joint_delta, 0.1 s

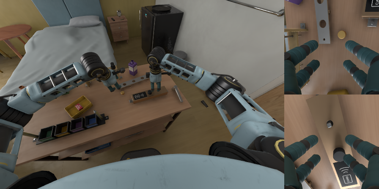R joints 65 31 -67 91 -115 103 60, 507 -148 90, 2 -9 -100, -99 12 -3, 41, tips 19 -28 131, 19 29 131, -19 28 131, -19 -28 131. L joints 69 40 -70 112 -123 85 -102, 517 93 150, 41 -13 -90, -90 -21 -38, 41, tips 19 28 131, 19 -28 131, -19 -28 131, -19 28 131. Torso joints 678. Base. Camera 126 -10 567, 57 -8 -82, -14 -99 0

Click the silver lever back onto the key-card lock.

R514600461582491463189499t500500500i500500500m500500500r500500500 L500500500500500500500501t500500499i500500500m500500500r500500500 B500500500
